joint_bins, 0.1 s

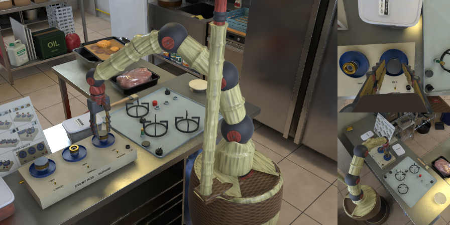R joints -36 20 28 80 0 51 28, 538 367 1011, 0 0 -100, 14 -99 0, 54. Torso joints 254. Camera -733 832 1960, 70 -46 -54, -55 -84 1

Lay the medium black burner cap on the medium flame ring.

128 128 128 128 128 128 128 121 128
